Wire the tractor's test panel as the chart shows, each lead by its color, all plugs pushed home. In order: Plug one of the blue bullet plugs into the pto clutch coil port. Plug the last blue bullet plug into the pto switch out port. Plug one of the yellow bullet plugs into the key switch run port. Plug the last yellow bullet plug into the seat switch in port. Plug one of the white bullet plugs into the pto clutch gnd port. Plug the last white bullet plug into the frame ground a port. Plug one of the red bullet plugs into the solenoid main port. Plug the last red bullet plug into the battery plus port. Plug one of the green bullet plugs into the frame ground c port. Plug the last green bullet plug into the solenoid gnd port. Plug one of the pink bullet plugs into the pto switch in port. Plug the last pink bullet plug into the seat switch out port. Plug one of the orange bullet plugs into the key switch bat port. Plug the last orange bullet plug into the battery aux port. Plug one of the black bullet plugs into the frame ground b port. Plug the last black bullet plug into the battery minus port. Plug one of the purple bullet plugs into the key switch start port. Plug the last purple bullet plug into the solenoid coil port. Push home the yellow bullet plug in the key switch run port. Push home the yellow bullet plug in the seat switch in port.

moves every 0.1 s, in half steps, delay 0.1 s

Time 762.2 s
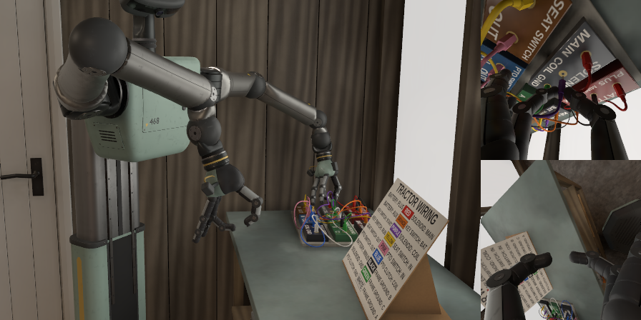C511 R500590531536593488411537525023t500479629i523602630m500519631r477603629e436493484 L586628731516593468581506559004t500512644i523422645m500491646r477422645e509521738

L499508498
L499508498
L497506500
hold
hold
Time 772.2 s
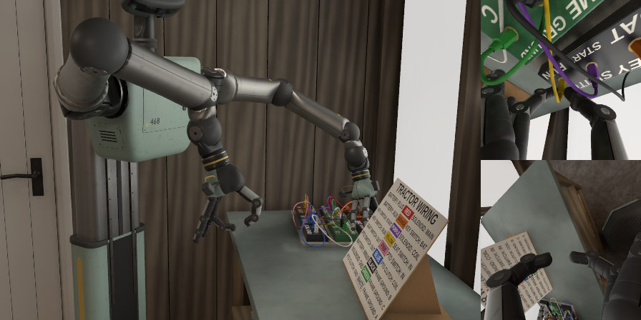C511 R500590531536593488411537525023t500479629i523602630m500519631r477603629e436493485 L609632671521592468570509571007t500513645i523416642m500489646r477421644e533526719

L500500497
L499504498500500503500
L497506500t500485493i500502501m500521489
L497510500t500482492m500525487
L496514498t500480490m500529484r500499500
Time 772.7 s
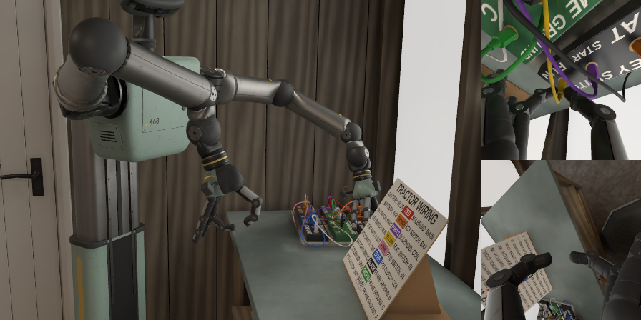C511 R500590531536593488411537525023t500479629i523602630m500519631r477603629e436493485 L610632671520593467570510571007t500512644i523418644m500488646r477423645e535527718

L496512498t500478489i500502501m500533481
Lt500476487m500536477
L496502498t500474485m500539473
L494496499
L496496498m500539474
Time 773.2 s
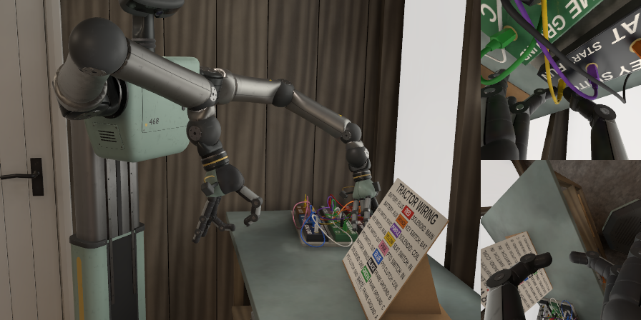C511 R500590531536593488411537525023t500479629i523602630m500519631r477603629e436493485 L610632671519593468570510571006t500512644i523419644m500489646r477422645e535527718

hold
L496496498
hold
Lt500480490m500531482
Lt500493497m500511495
Lt500501500m500500501
Lm500499500
hold
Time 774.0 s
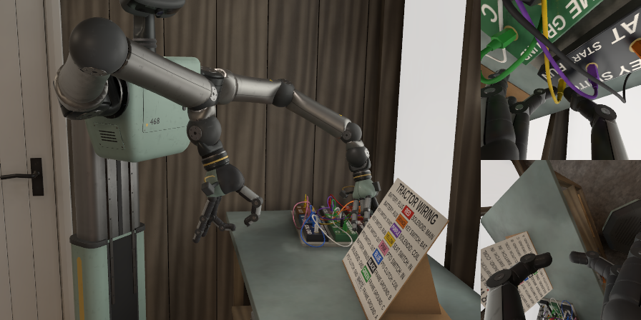C511 R500590531536593488411537525023t500479629i523602630m500519631r477603629e436493485 L610632671519593468570510571010t500514645i523419644m500487646r477422645e535527718

Lt500500499m500500499
Lt500502499m500498499
Lt500504499m500496499
Lm500496500
Lm500498500
L497492500t500502501i500491495m500499501r500490495
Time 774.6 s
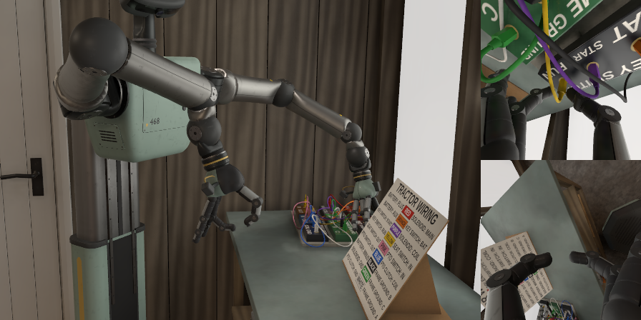C511 R500590531536593488411537525023t500479629i523602630m500519631r477603629e436493485 L610632670519593468570510571017t500518644i523419644m500483646r477422645e535527718

L499468498i500487492m500499501r500483490
L500436497i500487492r500483489
L502404496t500501501i500489492r500487490
L500384497501498502500i500490492r500491493
L493384505501482509500r500494495
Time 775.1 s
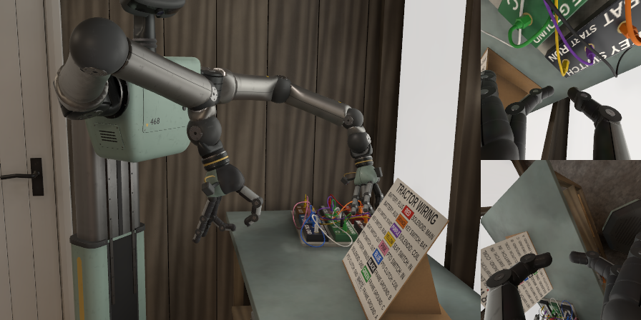C511 R500590531536593488411537525023t500479629i523602630m500519631r477603629e436493485 L611610670519593468568511573020t500520645i523401633m500482647r477400631e531522722

L485400517501466516500i500495496r500496497
L475424537502456520500
L467444550503450522500i500499499r500498498
L460464557505446521500
L456480560505444521500
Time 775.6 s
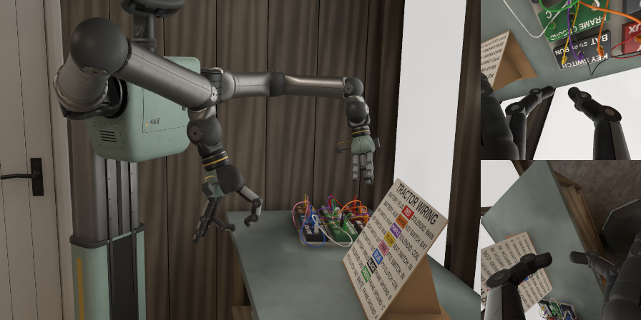C511 R500590531536593488411537525023t500479629i523602630m500519631r477603629e436493485 L604595680515596477533517593021t500520645i523399631m500482647r477399631e527518726

L456490560507442520500i500497497r500498498
L462494553507444517500
L472496537505462511500r500497497
L485498520505478507500
L489498512503486505500
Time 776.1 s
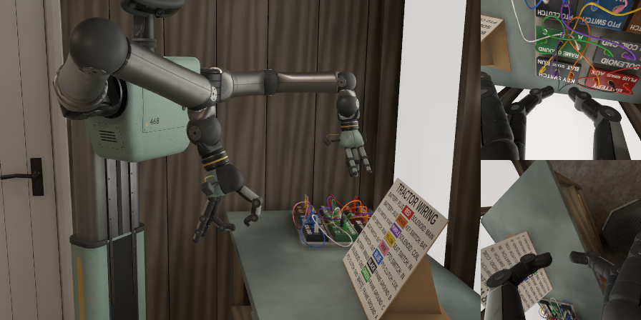C511 R500590531536593488411537525023t500479629i523602630m500519631r477603629e436493485 L596594693510599487490514599021t500520645i523400631m500482647r477399631e523518730

L490498510502488503500
L488498511501488502500
L488498511501488502500
L489496512502488503500e500498497
L491496511502488503500e502498496
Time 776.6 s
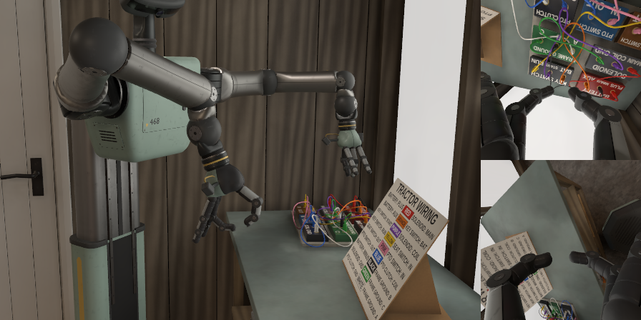C511 R500590531536593488411537525023t500479629i523602630m500519631r477603629e436493485 L594593696508599490477511597021t500520645i523400631m500482647r477400631e521518730

Re501500502 L491496508502488503500e502486499
L486496515502482503500e497488500
Re501500502 L475498530506464508500e493476505
Re500500503 L470496541508452509500e491468504
L462496553511438509500e490454502
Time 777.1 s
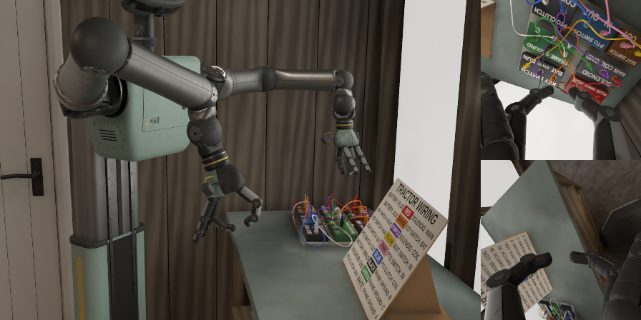C511 R500590531536593488411537525023t500479629i523602630m500519631r477603629e436492485 L590594702505600495456507589021t500520645i523399631m500482647r477400631e520514732

L456492562515424511500e485440503
L452490565516420509500e486434500
L456494560516428506500e489438495
L462494553517436503500e492442491
L462496553516438501500e495444486
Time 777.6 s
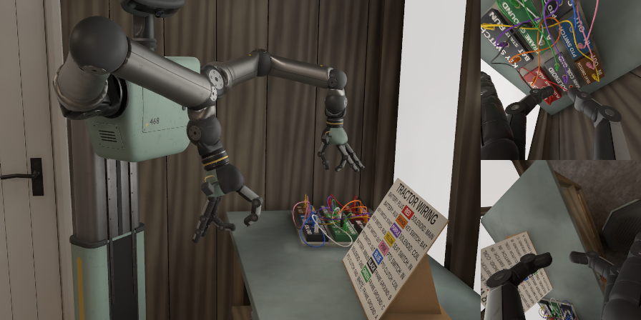C511 R500590531536593488411537525023t500479629i523602630m500519631r477603629e436492485 L580593717498600510413494548021t500520645i523399631m500482647r477400631e516497731

L461496556516438499500e495440482
L458496556516440499500e496450483
L458498556517442496500e493474493
L458504559518440495500e491492501
L460516557518442495500
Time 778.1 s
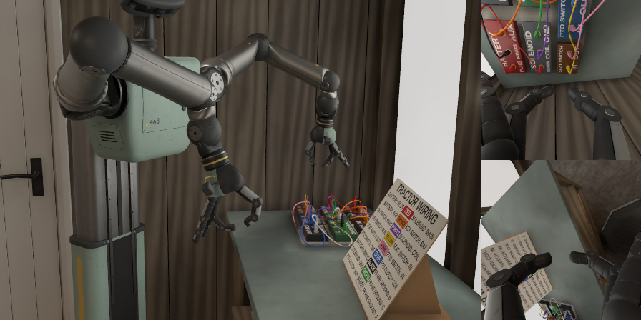C511 R500590531536593488411537525023t500479629i523602630m500519631r477603629e436492485 L570593733491597522401493492021t500520645i523399631m500482647r477400631e513487729

L461526556519446492500
L468548544520448491500
L476568532519450492500
L485590517516460491500
L493600507513472494500
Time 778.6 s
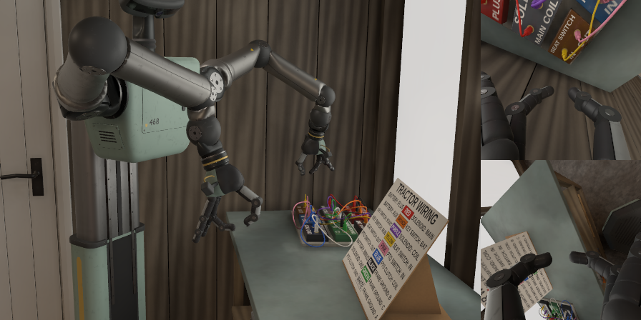C511 R500590531536593488411537525023t500479629i523602630m500519631r477603629e436492485 L563608744485593533415505448021t500520645i523399631m500482647r477400631e516497731

L497586500507484495500
L496562498
L496530498
hold
hold
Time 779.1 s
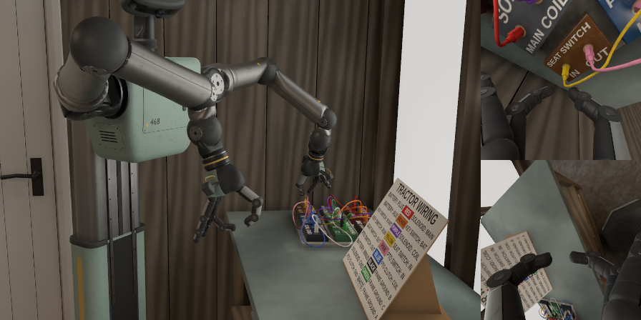C511 R500590531536593488411537525023t500479629i523602630m500519631r477603629e436492485 L563623744485593535419508442021t500520645i523399631m500482647r477400631e520508731

hold
L498508497
L498518497
L498528497
L498532497
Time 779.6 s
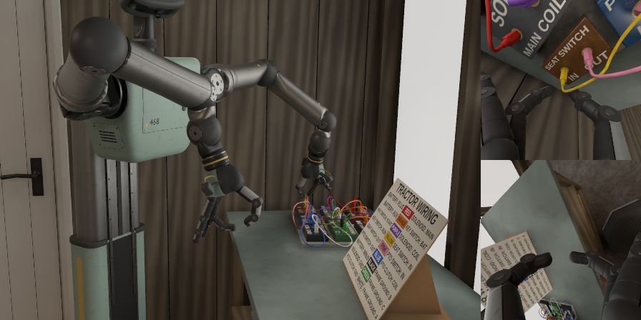C511 R500590531536593488411537525023t500479629i523602630m500519631r477603629e436492485 L563627743485593535419508442021t500520645i523399631m500482647r477400631e520511731

L495528496
L496516498
L497506500
hold
L497498500
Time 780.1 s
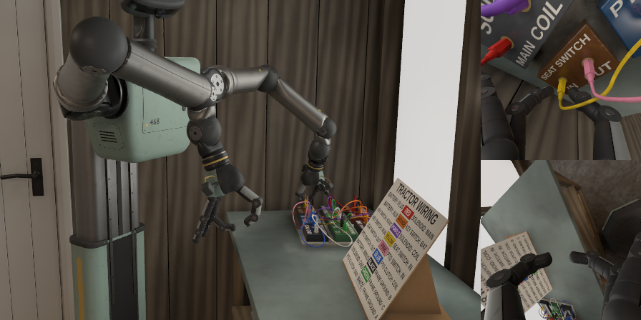C511 R500590531536593488411537525023t500479629i523602630m500519631r477603629e436492485 L563632743485593535419508442021t500520645i523399631m500482647r477400631e521515730

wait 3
Lt500496500i500498498m500503500r500498498
Lt500495500m500505500
Lt500495500m500505500
Lt500495500m500505500
Lt500495500m500505500
Lt500495500m500505500
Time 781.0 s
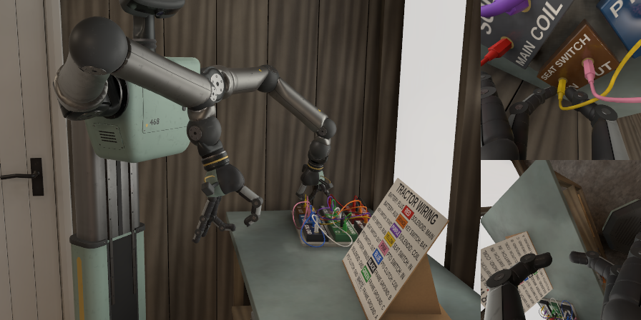C511 R500590531536593488411537525023t500479629i523602630m500519631r477603629e436492485 L563631743485593535419508442008t500514646i523400632m500488647r477400632e521515730

Lt500495498m500508497
Lt500485492i500500499m500523487r500500499
Lt500475486i500503502m500536476r500503502
Lt500473483i500506504m500539472r500505504
Lt500473484i500505504m500539473r500505504
Li500503502r500503502
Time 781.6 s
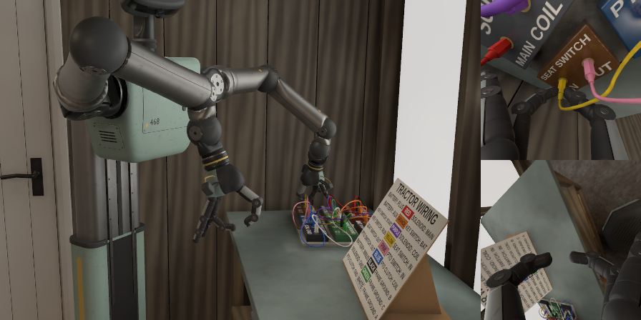C511 R500590531536593488411537525023t500479629i523602630m500519631r477603629e436492485 L563632743485593535419508442005t500512644i523408638m500490646r477407637e521515730

Lt500474485i500501501r500502502
Lr500502501
Li500502501r500502501
L497498500502500499500
L496502501503500498500
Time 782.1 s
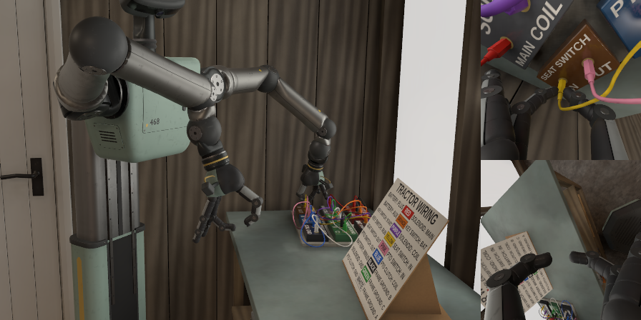C511 R500590531536593488411537525023t500479629i523602630m500519631r477603629e436492485 L563632743485593535419508442004t500512644i523411640m500490646r477414642e521515730

L494506499i500503502
L494508499i500504502
L496512501
L496516501
L497514500i500503501
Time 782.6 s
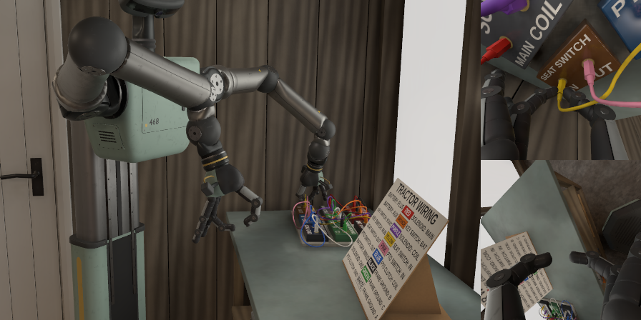C511 R500590531536593488411537525023t500479629i523602630m500519631r477603629e436492485 L563632743486592536419510442004t500511644i523416643m500489646r477416643e521516730

hold
L497510500t500475486i500504502
L497502500i500504502
L497500500
R498498501
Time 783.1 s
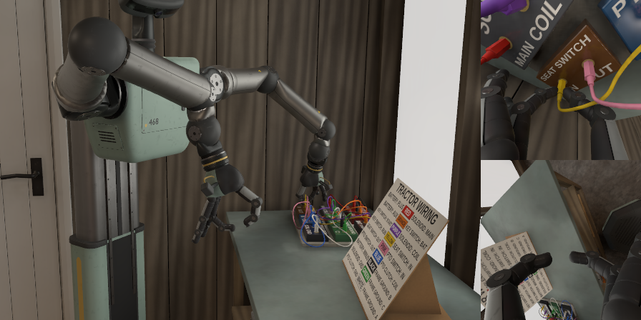C511 R500590531536593488411537525023t500479629i523602630m500519631r477603629e436492485 L563632743486592536419510442004t500511644i523421645m500490646r477416643e521515730

L496500501
hold
hold
Lt500487494m500522489r500498499
Lt500501500m500501500r500499500
Lm500499500
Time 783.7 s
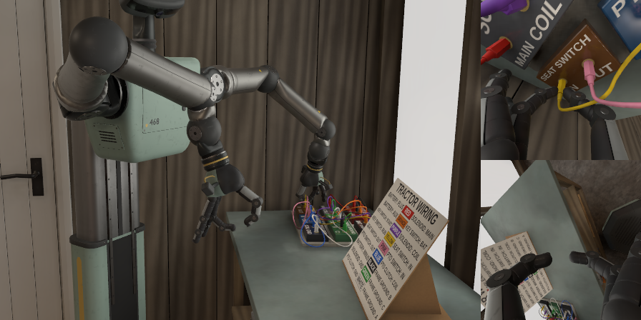C511 R500590531536593488411537525023t500479629i523602630m500519631r477603629e436492485 L563632743486592536419510442005t500512644i523422645m500489646r477416643e521515730

hold
Lt500500499r500501500
L497500500t500501500i500498499m500500499r500499500
Lt500505500i500494497m500495500r500497498
Lt500508501i500486492m500493500r500489493
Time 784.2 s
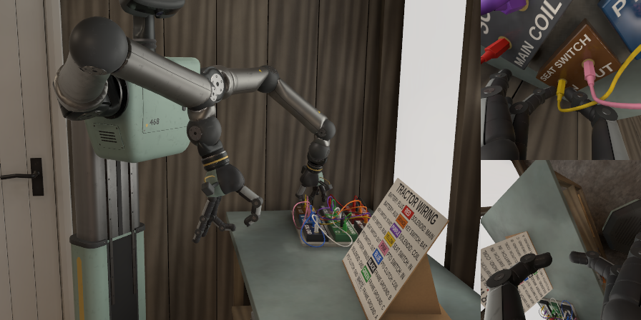C511 R500590531536593488411537525023t500479629i523602630m500519631r477603629e436492485 L563633743486592536419510442010t500514644i523421645m500487646r477416643e521515730

Li500486492r500486490
Lt500503501i500487491m500498500r500487490
L497496500i500488491r500492493
L497494500i500491493r500493494
L497478500i500494495r500493494
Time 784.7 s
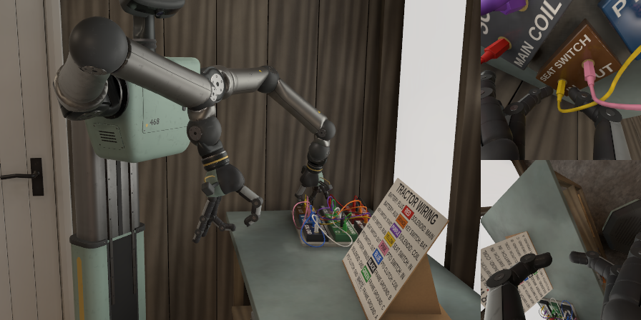C511 R500590531536593488411537525023t500479629i523602630m500519631r477603629e436492485 L563632743486592536419510442022t500520645i523402633m500481646r477403634e521515730

L497452500i500497497r500496496
L497436500r500498498
L494436499r500499499
L496430501
L497412500
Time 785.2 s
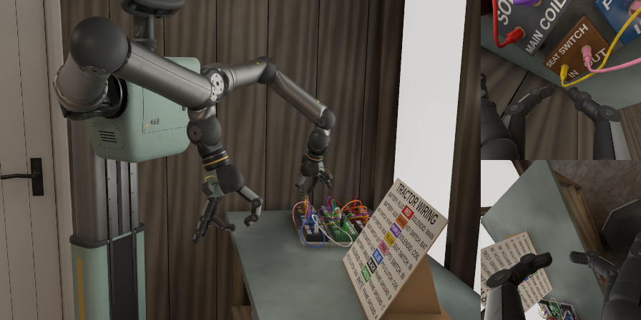C511 R500590531536593488411537525023t500479629i523602630m500519631r477603629e436492485 L562619743486592536419510442021t500520645i523398629m500481646r477398629e518503731

L498400497
L496396491e482428488
L500402476e493418473
L501410456500500500500e505416458
L504420436e507424451
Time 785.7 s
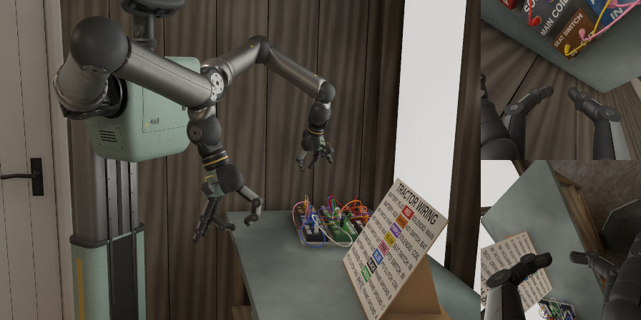C511 R500590531536593488411537525023t500479629i523602630m500519631r477603629e436492485 L563594740486592536419510442021t500520645i523398629m500481646r477397629e515482726

L506426428e509432447
L503440434e507452458
L501456453e504472475
L499474474
hold
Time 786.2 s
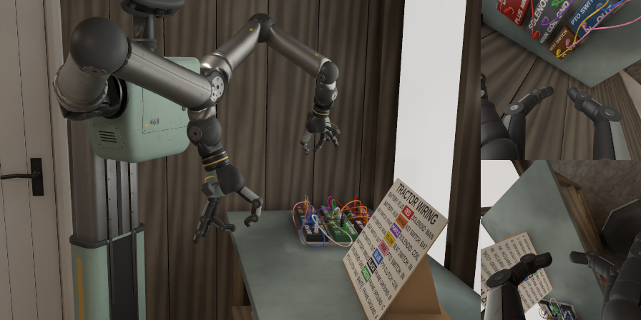C511 R500590531536593488411537525023t500479629i523602630m500519631r477603629e436492485 L565577723486592536419510442021t500520645i523398629m500481646r477397629e516470717

L497496500
hold
hold
hold
hold
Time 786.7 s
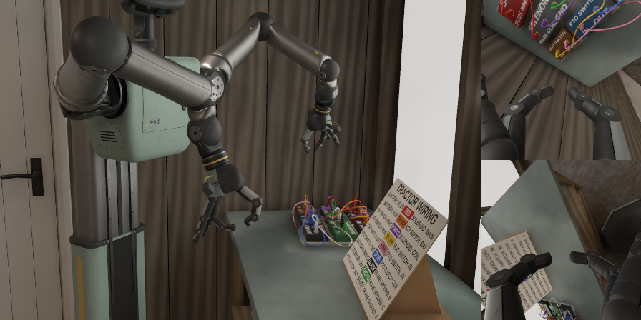C511 R500590531536593488411537525023t500479629i523602630m500519631r477603629e436492485 L565577723486592536419510442021t500520645i523398629m500481646r477397629e516470716

hold
hold
hold
hold
hold
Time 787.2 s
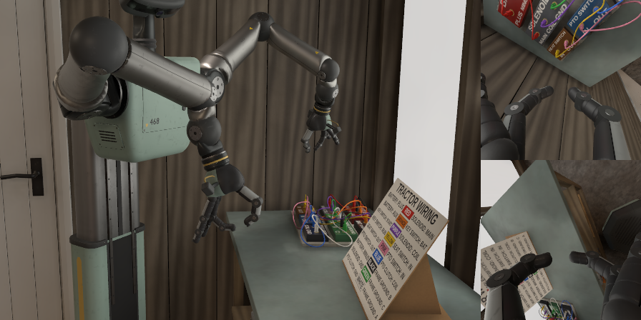C511 R500590531536593488411537525023t500479629i523602630m500519631r477603629e436492485 L565577723486592536419510442021t500520645i523398629m500481646r477397629e516470716

hold
hold
hold
hold
hold
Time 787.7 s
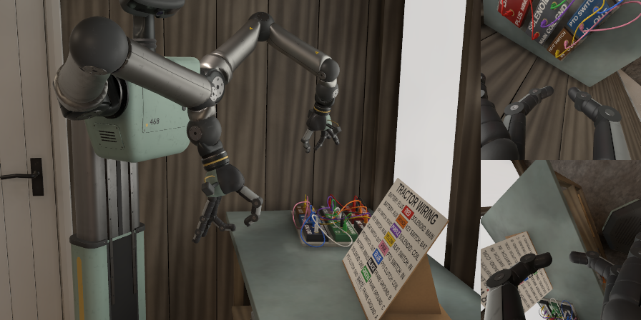C511 R500590531536593488411537525023t500479629i523602630m500519631r477603629e436492485 L565577723486592536419510442021t500520645i523398629m500481646r477397629e516470716

done
